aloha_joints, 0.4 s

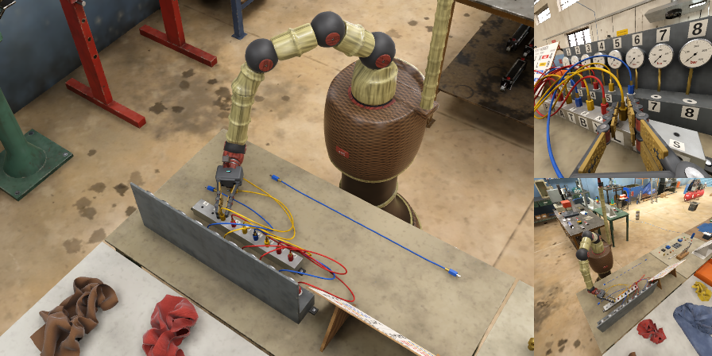R joints 31 53 38 76 111 80 12, 713 -117 69, 81 58 -10, 59 -81 -2, 17. Torso joints 277. Base. Camera 1506 978 1792, -44 -48 -76, -69 72 -6
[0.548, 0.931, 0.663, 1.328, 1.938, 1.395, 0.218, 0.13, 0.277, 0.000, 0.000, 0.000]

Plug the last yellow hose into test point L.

[0.548, 0.927, 0.665, 1.332, 1.939, 1.391, 0.215, 0.21, 0.277, 0.000, 0.000, 0.000]
